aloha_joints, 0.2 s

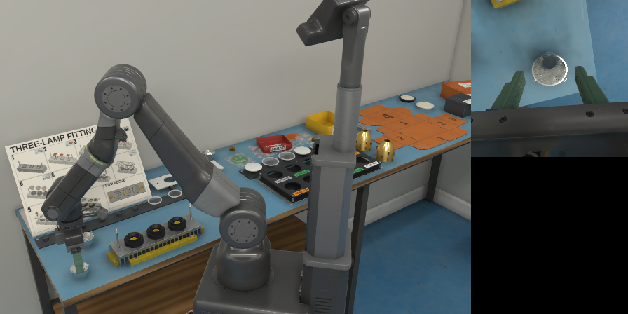R joints -10 46 94 0 41 -23, 533 16 56, 0 0 -100, -54 84 0, 66. Torso joints 469. Base. Camera -124 1055 975, 17 -87 -46, -98 -19 -1
[-0.172, 0.794, 1.639, -0.001, 0.711, -0.393, 0.60, 0.469, 0.000, 0.000, 0.000]

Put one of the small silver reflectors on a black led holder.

[-0.173, 0.832, 1.644, -0.002, 0.665, -0.320, 0.60, 0.469, 0.000, 0.000, 0.000]
